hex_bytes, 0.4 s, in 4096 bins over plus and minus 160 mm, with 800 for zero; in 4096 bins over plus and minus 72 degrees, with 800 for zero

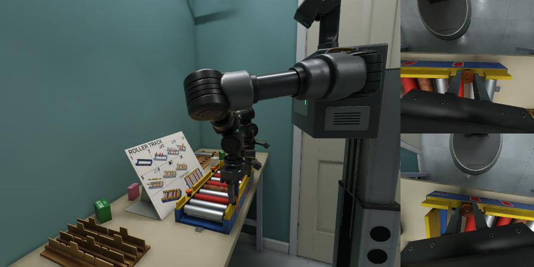R 219 371 937, 0 100 0, -5 0 -100, 25. L 106 371 685, 0 100 0, -59 0 -81, 26. Base. Camera 452, -1 18 98, 100 5 0

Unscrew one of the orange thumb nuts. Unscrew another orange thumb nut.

7FB8047FE80080080BAB680080080080180081BAC1800800800
